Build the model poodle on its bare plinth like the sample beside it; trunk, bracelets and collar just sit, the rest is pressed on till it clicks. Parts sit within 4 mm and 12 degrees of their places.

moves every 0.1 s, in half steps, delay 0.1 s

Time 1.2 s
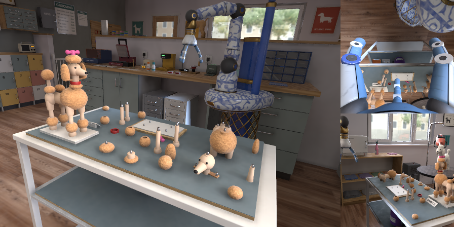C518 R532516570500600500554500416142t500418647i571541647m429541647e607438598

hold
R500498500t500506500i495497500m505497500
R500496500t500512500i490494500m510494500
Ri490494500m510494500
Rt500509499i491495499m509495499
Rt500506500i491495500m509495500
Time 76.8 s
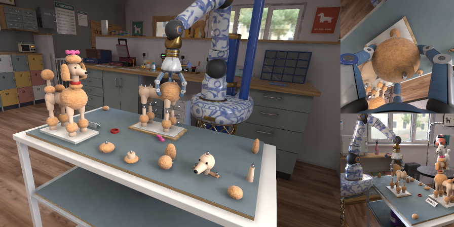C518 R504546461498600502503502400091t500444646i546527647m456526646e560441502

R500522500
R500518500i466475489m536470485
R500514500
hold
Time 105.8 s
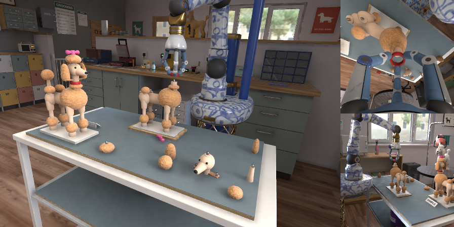C518 R508526459500600501589500454032t500477646i521512646m479513646e561438516

R500526500
R500522500
R500520500
R500520500
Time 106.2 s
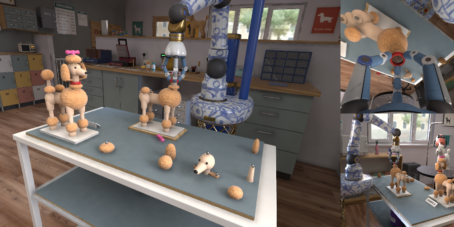C518 R508531459500600501589500454032t500477646i521512646m479513646e560438514

R501522502
R500514500
R500504500
hold
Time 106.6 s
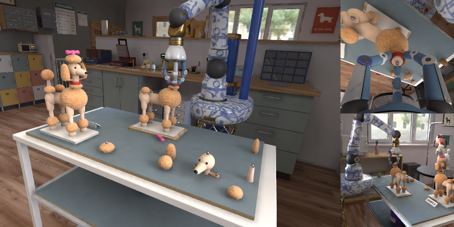C518 R508534459500600501589500454031t500478646i521512646m479513646e560438513

hold
R500500500t500505498i493496497m507496497
R500498500t500501500i499500500m501500500
Rt500499500i501500500m499500500
Rt500498500i501501500m499501500
Rt500498500i502501500m498501500
Rt500497500i502501500m498501500
Rt500495500i504502500m496502500
Rt500495500i503502500
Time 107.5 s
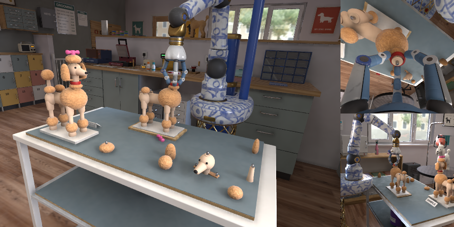C518 R508533459500600501589500454038t500474646i524514647m476514646e560438513

hold
R500496500
R500478500
R502460496500502500500t500497500i503502500m497501500
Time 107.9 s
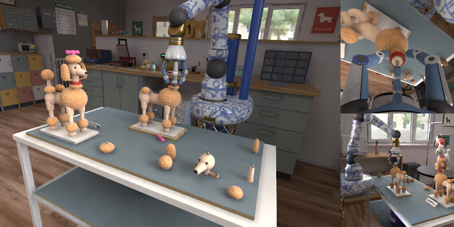C518 R508533459500600501589500454045t500469647i527515647m473516646e560438514

R508458477500514500500t500491500i507504500m493504500
R515468455500526500500t500488500i510506500m490506500
R521488439500534500500
R524502432500538500500
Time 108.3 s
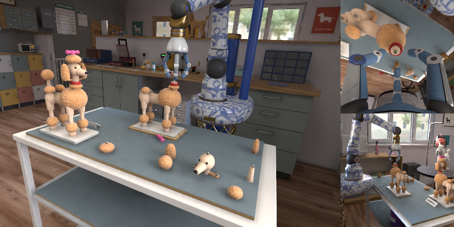C518 R510525453500600501582501443063t500460647i534519647m466520646e561439512

R525510431500540500500
R525514431500538500500
R524518432497538500500e512514443
R524518432497538500500e513516442
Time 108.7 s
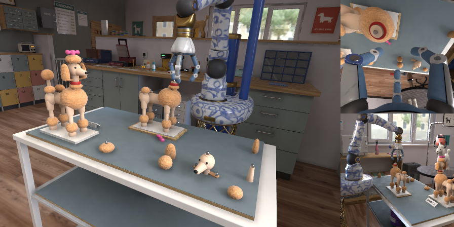C518 R516527438500600501562501422069t500457647i537521647m463522646e562441500

R524520432498538501500
R523522435500538500500
R523524435499538498500
R523524435497540500500
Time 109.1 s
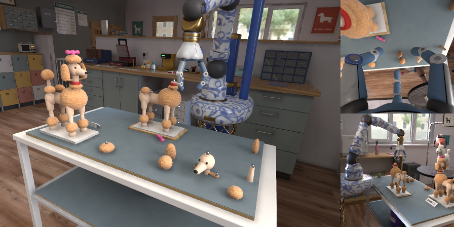C518 R521532424500600501538501407070t500457647i537521647m463522646e564446487

R523526435498540501500
R523528435498538501500
R523532438497538500500
R521534439499538498500
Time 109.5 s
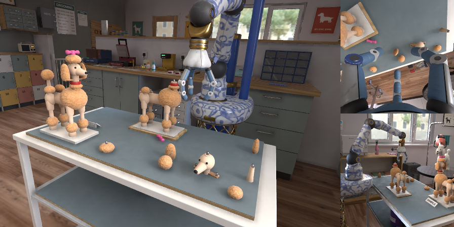C518 R526538410499600501510501400070t500457647i537521647m463522646e567453476

R521536439499538498500
R522538441498538501500
R520540445498538501500
R518544446497538500500
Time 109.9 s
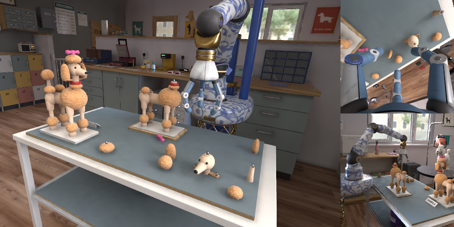C518 R530546398500600501481501402070t500457647i537521647m463522646e569462465

R518550449497538500500
R517554454497540500500
R514558461500540500500
R510562469500538500500e510550466
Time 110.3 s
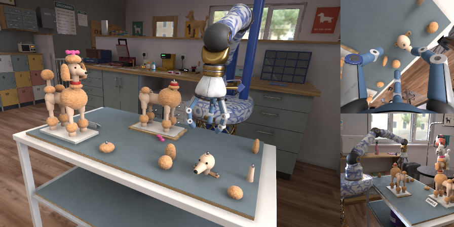C518 R534557387500600500454500411070t500457647i537521647m463522646e570473456

R507556478497530500500e510538476
R505542489497522500500
R500522497499512498500
R500506500500504500500
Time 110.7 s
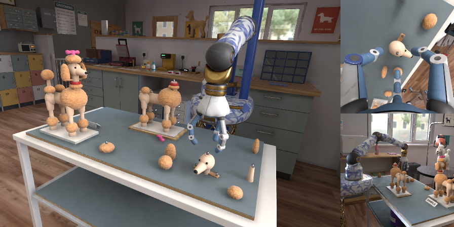C518 R536568384500600500437500422070t500457647i537521647m463522646e571479452

R498500501
hold
hold
hold
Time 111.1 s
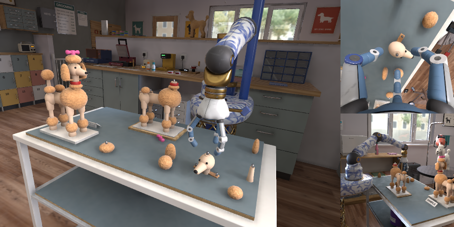C518 R535568383500600500436500423070t500457647i537521647m463522646e571479452

R498514501
R496532501498502501500
R497554500
R500564500t500503500i498499500m502499500
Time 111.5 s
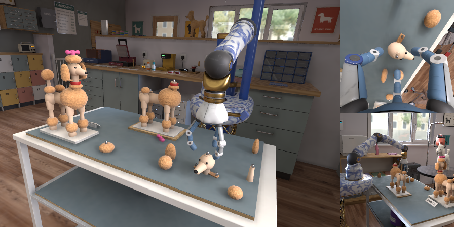C518 R535575384500600500436500423070t500457647i537521647m463522646e571481450

R500548500t500505500i496497500m504497500
R500526500
R500510500t500505500i496497500m504498500
Rt500505500i495498500m504498500
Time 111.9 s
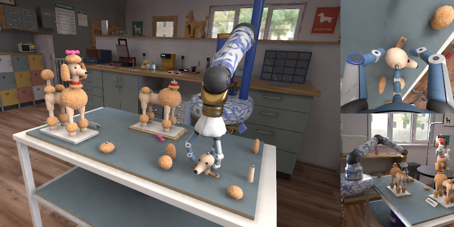C518 R535582384500600500436500423061t500462647i533519647m467519646e570485449

R500500500t500505500i495498500m504498500
Rt500499500i495498500m504498500
Rt500498500i496497500m503498500
Ri496497500m503498501
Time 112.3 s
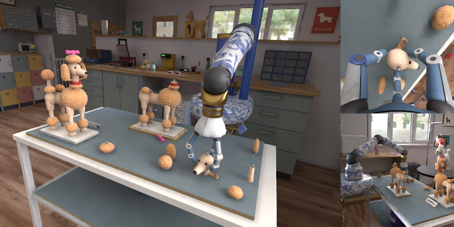C518 R535582384500600500436499423053t500464647i528517647m471517646e570484449

Ri500499500m503498501
Rt500501500i499500500m501500500
Rt500510498i488493496m511494496
Rt500519494i476487489m522487490
Rt500524491i469483483m529483484
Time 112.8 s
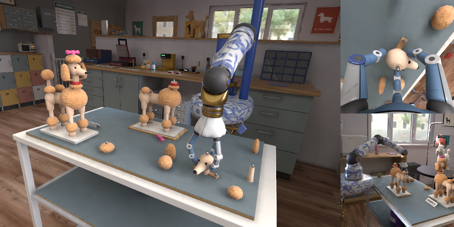C518 R535582384499600500436499423048t500466646i527514647m473515646e570484449

Ri471484484
hold
Ri472485484m528485485
hold
Ri471486484
hold
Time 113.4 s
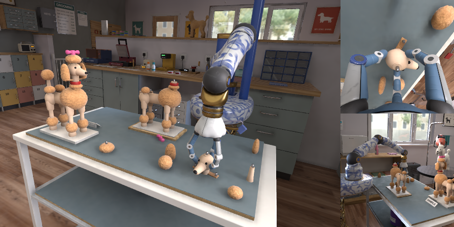C518 R535582384499600500436499423045t500468646i525513646m473515646e570485449

hold
R500486500
R498468501500498500500
R499446506500488500500
R496430512500474500500
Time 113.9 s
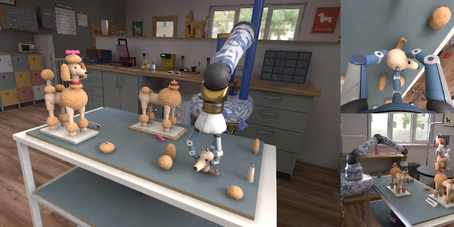C518 R535576384499600500438499421045t500468646i525514646m473515646e570481451

R493424522500464500500e499454527
R490424531502462499500
R487428538502462499500
R484434543500462500500
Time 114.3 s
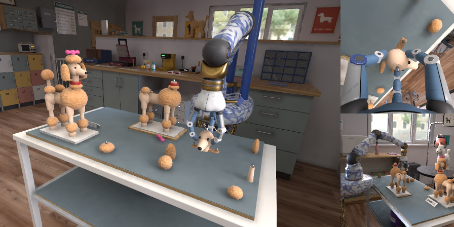C518 R533560390500600500462500408045t500468646i525514646m473515646e570470458

R483436549500462500500
R481438553501462502500
R480442555503462500500
R480446555503462500500i471487485m529486485
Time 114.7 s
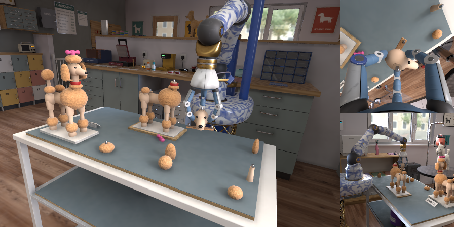C518 R529547400500600499489499401045t500468646i525514646m473515646e568459468

R480448558502462499500
R479450561500462500500
R477450562501462502500
R477452562501464502500
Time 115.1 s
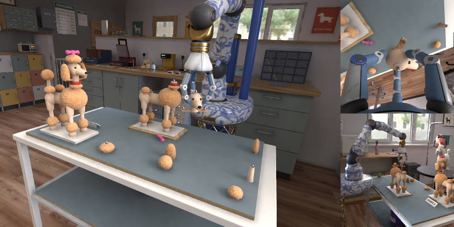C518 R524536413500600499517499402045t500468646i525514646m473515646e565450481

R479454564503464500500
R477456565502462499500
R477458565502462499500
R476458568501462502500
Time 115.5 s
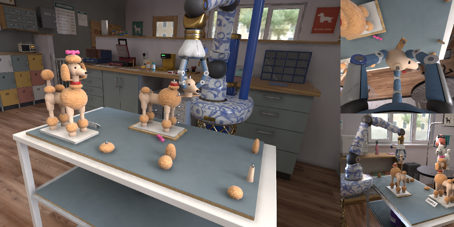C518 R520527427500600499544499410045t500468646i525514646m473515646e563444493

R476460568501462502500
R476462568502462499500
R476464568502462499500i470487484
R476464570501462502500
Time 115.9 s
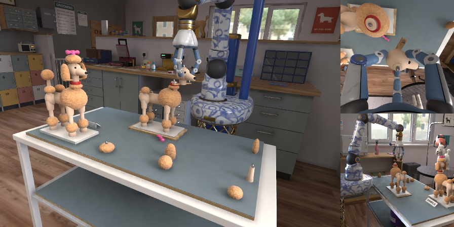C518 R514519441500600500567499426045t500468646i525514646m473515646e561440506

R476466570501464502500
R476470570503462500500
R477480562502466499500
R481492550500474500500
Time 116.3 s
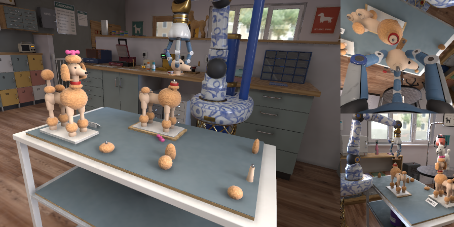C518 R510513455500600500584500446045t500468646i525514646m473515646e561438518

R488500532500484500500
R496500512
hold
hold
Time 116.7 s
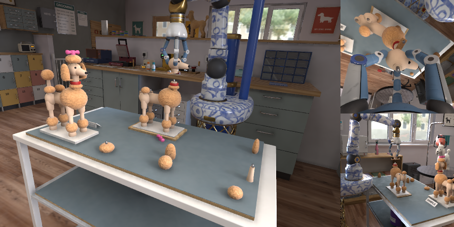C518 R508513459500600500588500453045t500468646i525514646m473515646e561438521

hold
R499514498503500500500
R499530498502498499500
R499530498
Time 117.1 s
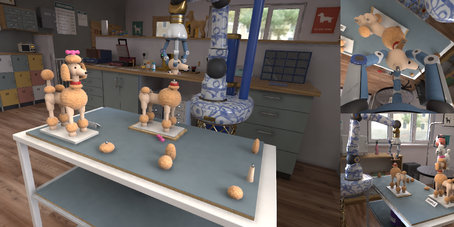C518 R508516459501600501588500453045t500468646i525514646m473515646e561438519

R498522501
R500522500t500520492i470488484m530486484
R500524500
R500516500
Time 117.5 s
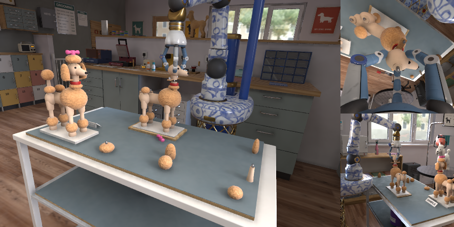C518 R508521459501600501588499453045t500468645i525514646m473515646e561438518

hold
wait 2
R500506500
R500512500
R500516500m529487485
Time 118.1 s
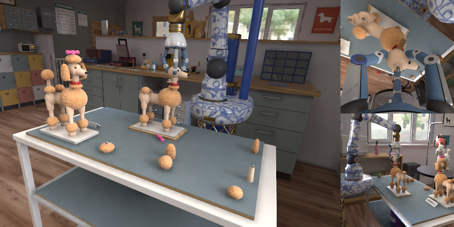C518 R508522459501600500588499453045t500469645i525515646m473516646e561438518

R499520498
Ri472483485m528483486
hold
hold
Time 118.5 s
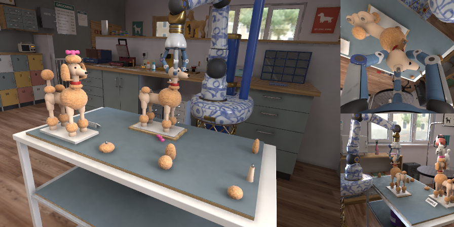C518 R508522459501600500588499453045t500469645i525515645m473516645e561438517

R498508501t500515495i478487490m522487491
R498500501t500505499i492496498m508496498
R499500498t500499500i500501500m500501500
Ri501501500m499501500
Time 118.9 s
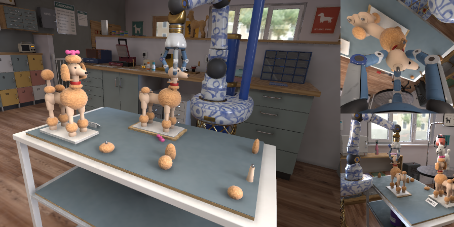C518 R508522459501600500588499453048t500468645i526515646m472516646e561438518

R500502500t500499500i501501500m499501500
Rt500498500i501501500m498501500
Rt500494500i506504500m495503500
Rt500492500i508505500m494503500
Rt500494501
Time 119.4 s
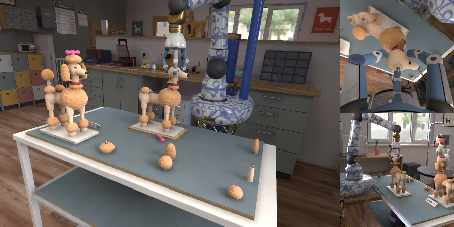C518 R508522459501600500588499453059t500462645i532519646m467519646e561438518

R500496500t500498501
R500478500t500500501m499500501
R504458502t500502501i498499501m502499501
R522450514t500507501i493496501m507496501
